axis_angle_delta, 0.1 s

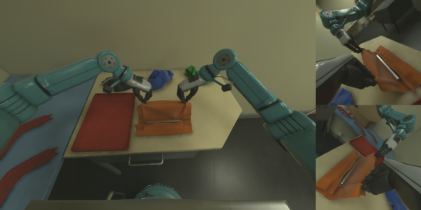R 509 -124 920, 0 0 -100, 4 100 0, 0, tips 15 40 125, 22 50 125, 6 48 126. L 505 64 920, 0 0 -100, -7 100 0, 0, tips 14 -41 125, 22 -50 126, 6 -50 126. Base. Head 0 52. Camera 155 0 1327, 62 0 -78, 0 -100 0

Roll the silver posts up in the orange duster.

right position: -1.0 -0.1 0.4; rotation: -0.39 0.92 0.10 0.2; thumb: 0.3 2.8 -1.3; index: -0.4 -1.9 -0.9; middle: -0.1 -1.0 -0.6
left position: -1.0 0.1 0.5; rotation: 0.42 0.84 -0.35 0.2; thumb: 0.4 -2.9 -1.4; index: -0.3 1.9 -0.9; middle: -0.1 1.1 -0.6
base: 0.0 0.0 0.0
head: 0.0 -0.1
